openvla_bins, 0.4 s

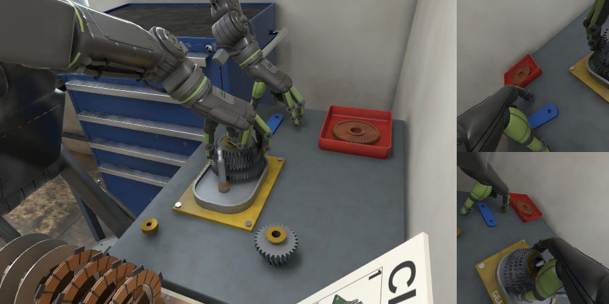R 14 -4 606, 8 81 57, 100 -8 -3, 81, tips 14 -1 125, 24 95 126, 7 95 126, -10 43 56, -22 42 51. L 109 -86 779, 7 82 57, -92 -17 36, 96, tips 15 12 123, 24 -105 125, 6 -106 125, -10 -40 66, -21 -40 59. Base. Camera 410, -8 -82 -57

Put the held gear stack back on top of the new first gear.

129 133 132 128 128 128 176 128 128 128 128 128 128 128 128 128 128 128 128 128 128 128 128 128 128 128 128 128 255 128 128 128 128 128 128 128 128 128 128 128 128 128 128 128 128 128 128
